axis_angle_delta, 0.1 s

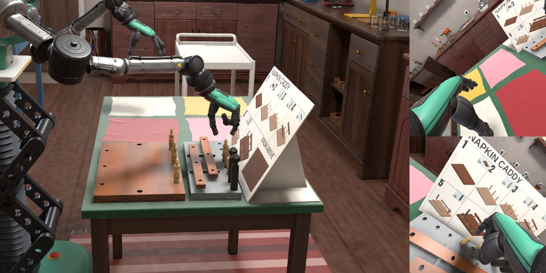R 634 -209 879, 0 2 -100, 100 -1 0, 20, tips 15 23 124, 15 71 126, 6 43 74, -10 41 66, -22 39 60. L 418 264 990, 1 0 -100, -100 0 -1, 96, tips 15 12 123, 21 -106 124, 4 -106 125, -13 -107 122, -28 -104 102. Base. Camera 385 -1682 1406, 12 93 -34, 99 -12 3

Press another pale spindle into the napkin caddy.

right position: 0.7 0.4 -0.5; rotation: -0.95 -0.13 0.29 1.4; gripper: 2.0; thumb: 0.0 0.0 0.0; index: 0.0 -0.1 0.0; middle: 0.0 0.0 0.0; little: 0.0 0.0 0.0
left position: 0.0 0.0 0.0; rotation: -1.00 0.05 -0.08 0.1
base: 0.0 0.0 0.0
